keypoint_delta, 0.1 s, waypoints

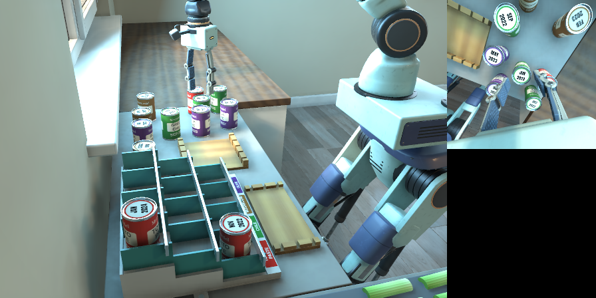R -70 395 1128, 1 100 -1, -80 1 60, 63. Base. Camera 1299, 0 48 88, 100 0 0

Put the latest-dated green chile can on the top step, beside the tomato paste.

R501508501507499494492499505 B500500500
